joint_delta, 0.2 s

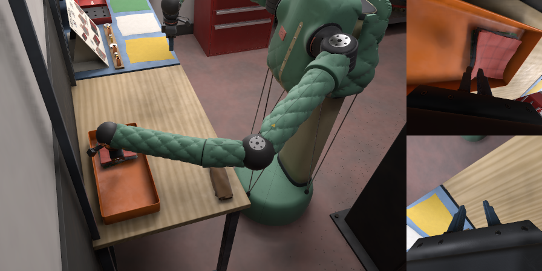R joints 87 67 -87 128 -91 91 -103, 599 -307 1062, 0 0 -100, 26 96 0, 40. L joints 75 35 -79 69 100 -81 -151, 945 211 935, -12 -37 -92, 0 -93 37, 14. Torso joints 732. Base. Camera 967 1176 2011, -25 -65 -72, -95 31 5

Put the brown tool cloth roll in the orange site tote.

R500500500501500500500500 L517517487534488497555540 B500500500
